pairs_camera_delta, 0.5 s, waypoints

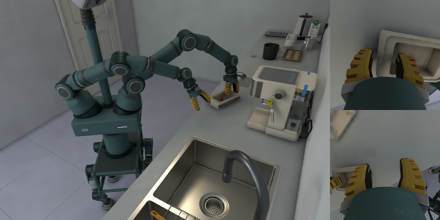R 209 -32 1228, 55 80 23, -77 59 -23, 57. L 429 -115 1402, 14 94 32, -84 28 -46, 46. Camera 1550, -7 -83 -55

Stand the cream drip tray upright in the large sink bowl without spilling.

R: position x=+0 y=+2 z=+1 grip=-1 | L: position x=+0 y=+4 z=+2 rotation rx=+0.0 ry=+0.0 rz=-0.1 grip=-21
